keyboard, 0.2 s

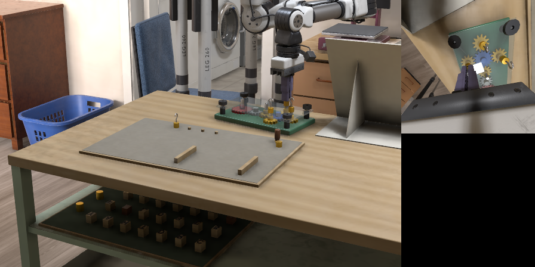R 246 528 1872, 0 100 0, -62 0 -79, 3. Base. Camera 604, 0 32 95, 100 1 0

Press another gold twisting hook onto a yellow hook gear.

> z13
